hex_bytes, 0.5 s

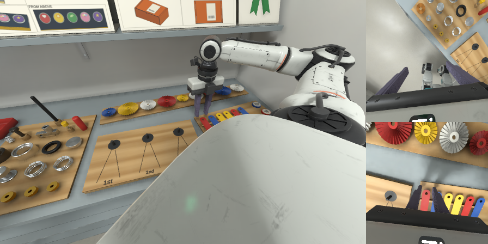R 84 371 420, 0 100 -1, 94 1 35, 34. L -368 167 -43, 0 100 0, 35 0 94, 128. Base. Head -52 46. Camera 415, 0 72 70, 100 0 0

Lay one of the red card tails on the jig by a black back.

7FE803836800800800BB3800800800800800800000800800800800800
